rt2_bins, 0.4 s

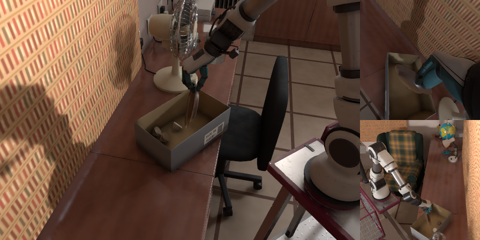R 429 -578 956, -3 2 -100, 92 -39 -3, 0, tips 16 37 123, 20 51 124, 6 49 124, -12 48 121. Camera 924 116 1585, -40 -62 -67, -85 52 1

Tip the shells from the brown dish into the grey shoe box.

0 128 128 128 128 129 127 255 128 128 128 128 128 128 128 128 128 128 128 128
